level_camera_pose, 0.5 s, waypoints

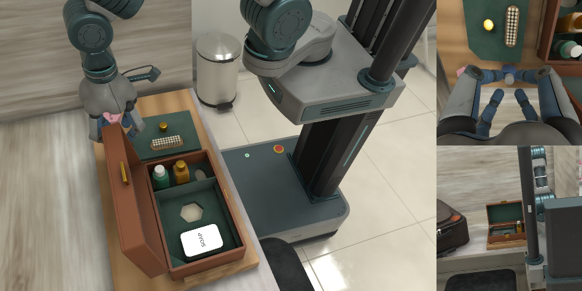R -197 573 497, 0 100 0, -42 0 -91, 38, tips 0 -28 157, 28 0 157, 0 29 158, -28 0 158. Base. Camera 698, 4 78 63, 100 -5 0
R451643374500600500458500409038t500500500i500500500m500500500r500500500 B500500500

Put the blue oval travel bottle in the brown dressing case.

R451648374500600500457500410027t500504500i495500500m500493500r506500500
